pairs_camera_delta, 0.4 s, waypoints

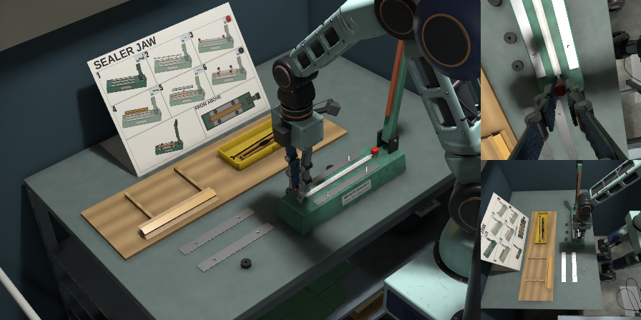R 126 48 1620, 8 78 62, 62 45 -65, 17. Base. Camera 1151, -8 -79 -61

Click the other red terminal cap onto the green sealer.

position x=+1 y=+8 z=+6 rotation rx=+0.0 ry=-0.5 rz=-0.2 grip=-8 | base forward=+0 left=+0 turn_left=+0.0
